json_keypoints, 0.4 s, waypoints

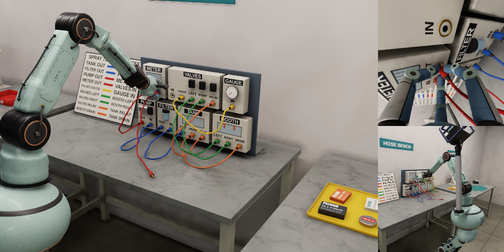R 686 15 235, 85 20 -49, -53 37 -76, 12, tips 0 -12 147, 13 7 146, -14 8 147. Base. Camera -787 -1092 748, 79 50 -35, 53 -85 1
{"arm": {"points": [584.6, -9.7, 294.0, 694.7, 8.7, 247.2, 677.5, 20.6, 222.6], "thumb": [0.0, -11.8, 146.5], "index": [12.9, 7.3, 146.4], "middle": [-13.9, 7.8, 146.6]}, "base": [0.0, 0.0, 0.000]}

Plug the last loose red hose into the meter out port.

{"arm": {"points": [588.6, -6.6, 297.8, 694.3, 10.5, 242.6, 683.4, 18.2, 227.7], "index": [3.0, 3.9, 141.8], "middle": [-4.5, 4.5, 142.1]}, "base": [0.1, 0.0, 0.000]}
